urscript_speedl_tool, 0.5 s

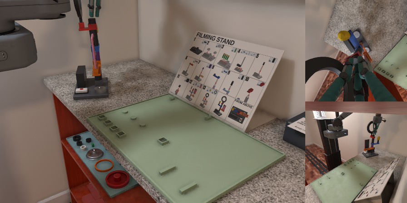R -250 163 1212, -14 99 0, 94 14 32, 16. Camera 1386, 0 43 90, 100 1 0

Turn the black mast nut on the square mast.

speedl(in_tool([-0.004, -0.003, -0.001, 0.12, 0.03, -0.29]), a=5)
rq_move(171)
